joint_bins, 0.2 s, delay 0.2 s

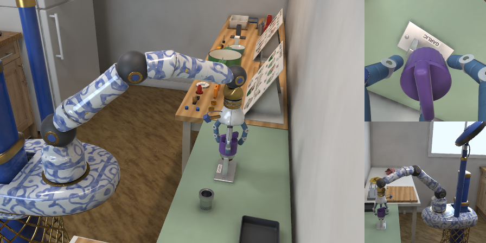R joints 0 43 27 67 -19 73 -61, 609 145 123, 1 0 -100, 6 100 0, 70, tips 0 -42 146, 37 22 147, -37 22 147. Torso joints 499. Camera 580 -925 808, -11 86 -49, 99 14 2

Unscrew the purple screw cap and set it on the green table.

118 126 110 127 141 127 205 124 128 128 128 128 128 128 128 128 128 128
